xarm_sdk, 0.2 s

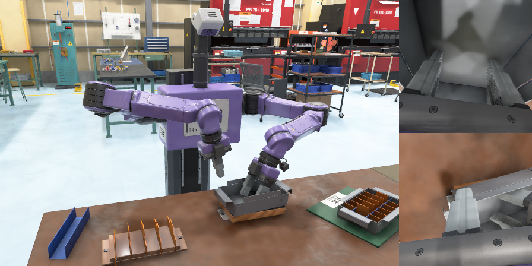R 424 -69 115, 1 24 -97, -2 97 24, 0. L 498 8 48, 1 -43 -90, 100 1 0, 62. Base. Camera 1256 -463 560, -88 34 -32, 35 94 2
right.set_servo_cartesian([424.1, -69.2, 114.8, 165.9, 0.7, -179.1])
right.set_gripper_position(0)
left.set_servo_cartesian([498.5, 8.4, 48.0, 179.8, 25.5, 90.7])
left.set_gripper_position(564)
base.move(0.0, 0.0, 0.0)

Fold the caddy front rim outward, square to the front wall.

right.set_servo_cartesian([441.2, -59.8, 122.1, 155.5, 1.1, -178.7])
left.set_servo_cartesian([497.8, 5.9, 32.0, 179.7, 25.1, 90.1])
left.set_gripper_position(567)
base.move(0.1, 0.0, 0.0)
